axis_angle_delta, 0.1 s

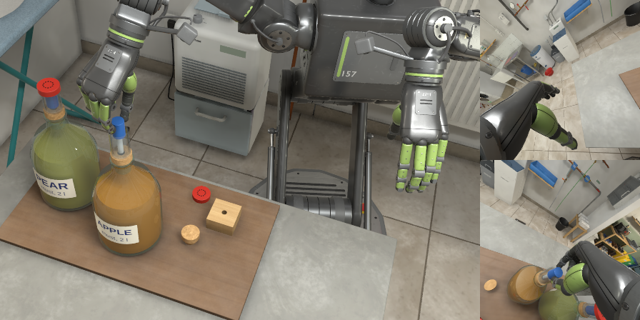R 446 -521 341, 0 -1 -100, 86 -50 1, 9, tips 15 28 124, 15 62 125, 6 44 69, -10 41 61, -21 40 56. L 484 -38 327, 0 0 -100, -100 0 0, 96, tips 15 12 123, 21 -106 124, 4 -106 125, -13 -107 122, -28 -104 102. Camera 1135 -353 1033, -66 5 -75, -1 100 7

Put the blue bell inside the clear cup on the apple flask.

right position: 0.0 0.1 -0.8; gripper: 0.0; thumb: 0.0 0.4 -0.1; index: 0.1 -0.5 -0.1; middle: 0.0 0.0 0.0; ring: 0.0 0.0 0.0; little: 0.0 0.0 0.0
left position: 0.0 0.0 0.0
